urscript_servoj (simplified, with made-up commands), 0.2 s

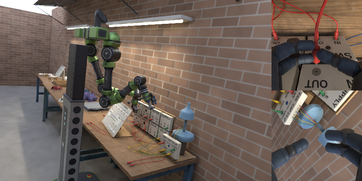R joints 59 -4 140 0 -105 -91, 361 -507 419, 75 1 -66, 48 69 55, 25, tips 0 -21 130, 12 20 131, -12 20 131. L joints -32 17 78 -40 -106 -67, 534 24 188, 13 -1 -99, 9 100 0, 2, tips 0 9 126, 12 -11 130, -12 -11 130. Torso joints 822. Base. Camera -603 -1693 808, 54 82 -19, 84 -52 13
right: servoj([1.0260, -0.0718, 2.4386, 0.0066, -1.8246, -1.5811])
right: rq_move(205)
right: set_thumb([0.000, -0.021, 0.130])
right: set_index([0.012, 0.020, 0.131])
right: set_middle([-0.012, 0.020, 0.131])
left: servoj([-0.5635, 0.3027, 1.3570, -0.6977, -1.8429, -1.1765])
left: rq_move(250)
left: set_thumb([0.000, 0.009, 0.126])
left: set_index([0.012, -0.011, 0.130])
left: set_middle([-0.012, -0.011, 0.130])
set_torso([0.822])
set_base([0.000, 0.000, 0.0000])

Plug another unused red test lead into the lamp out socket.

right: servoj([1.0276, -0.0729, 2.4401, 0.0080, -1.8249, -1.5820])
right: set_thumb([0.000, -0.022, 0.130])
right: set_index([0.012, 0.021, 0.131])
left: servoj([-0.5662, 0.3261, 1.3021, -0.6991, -1.8447, -1.1756])
left: rq_move(255)
left: set_thumb([0.000, -0.008, 0.113])
left: set_index([0.012, 0.006, 0.119])
left: set_middle([-0.012, 0.006, 0.119])
